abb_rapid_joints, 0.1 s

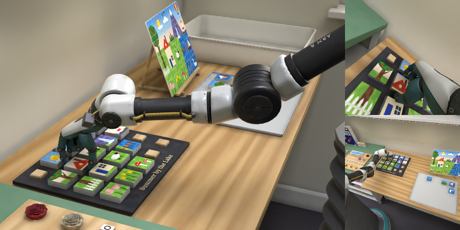R joints 41 19 42 0 -49 23, 612 -468 28, 0 0 -100, 86 -51 0, 34, tips 15 13 124, 15 80 126, 7 45 63, -10 43 56, -22 42 51. Torso joints 399. Base. Camera 580 688 686, -15 -90 -42, -99 15 3
MoveAbsJ [41.0,18.6,42.0,0.5,-49.1,22.7], vmax, fine, tool0;
g_MoveTo 34.0;
Set_thumb [14.8,13.4,124.3];
Set_index [14.9,80.0,125.5];
Set_middle [6.6,44.8,63.4];
Set_ring [-10.3,43.4,56.2];
Set_little [-21.7,41.9,51.2];
Set_torso [399.5];
Set_base [0.0,0.0,0.0];

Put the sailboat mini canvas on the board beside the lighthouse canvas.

MoveAbsJ [40.9,18.7,42.3,0.5,-49.4,22.7], vmax, fine, tool0;
g_MoveTo 34.4;
Set_thumb [14.9,13.0,124.3];
Set_index [14.9,80.2,125.5];
Set_middle [6.6,43.7,68.0];
Set_ring [-10.4,41.4,60.2];
Set_little [-21.8,41.8,53.8];
